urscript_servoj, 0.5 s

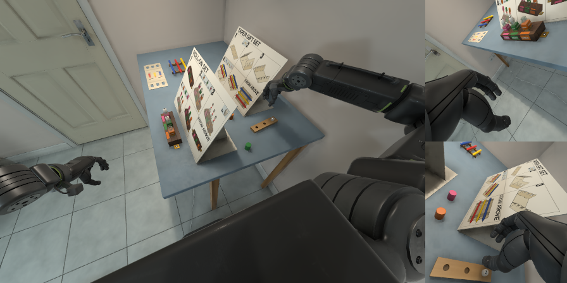R joints 127 89 -130 113 64 -58 46, 480 -434 148, 0 1 -100, 97 -24 0, 32, tips 13 17 105, 20 62 105, 5 62 105, -8 33 55, -18 33 50. L joints 108 78 -123 135 52 -49 51, 423 241 99, 0 0 -100, -94 33 0, 36, tips 13 -15 104, 20 -63 105, 6 -63 105, -8 -34 55, -18 -32 50. Torso joints 720. Base. Camera 119 -28 539, 53 -22 -82, -38 -92 0
servoj([2.2130, 1.5521, -2.2686, 1.9769, 1.1157, -1.0198, 0.8081]) # right
rq_move(153) # right
set_thumb([0.013, 0.017, 0.105]) # right
set_index([0.020, 0.062, 0.105]) # right
set_middle([0.005, 0.062, 0.105]) # right
set_ring([-0.008, 0.033, 0.055]) # right
set_little([-0.018, 0.033, 0.050]) # right
servoj([1.8767, 1.3691, -2.1552, 2.3618, 0.9008, -0.8548, 0.8978]) # left
rq_move(142) # left
set_thumb([0.013, -0.015, 0.104]) # left
set_index([0.020, -0.063, 0.105]) # left
set_middle([0.006, -0.063, 0.105]) # left
set_ring([-0.008, -0.034, 0.055]) # left
set_little([-0.018, -0.032, 0.050]) # left
set_torso([0.720])
set_base([0.000, 0.000, 0.0000])

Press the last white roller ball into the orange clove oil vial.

servoj([2.0401, 1.5902, -2.3575, 1.7959, 1.0546, -0.7239, 0.7336]) # right
rq_move(154) # right
set_thumb([0.013, 0.018, 0.105]) # right
set_index([0.020, 0.061, 0.106]) # right
set_middle([0.005, 0.061, 0.105]) # right
set_little([-0.017, -0.032, 0.050]) # left
